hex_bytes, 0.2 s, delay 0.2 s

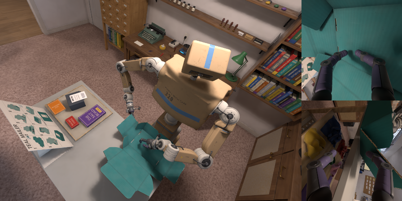R 18 1036 520, 28 31 -91, 9 -95 -29, 77, tips 0 -48 146, 0 45 147. L 95 1007 351, -48 83 29, 70 56 -43, 18, tips 0 16 145, 0 -18 147. Base. Camera 1932, 12 79 59, 99 -15 0

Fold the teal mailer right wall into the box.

8199DF7C597E96D74059180080080080080C803800800800800800800A808007F4801800800800800800800
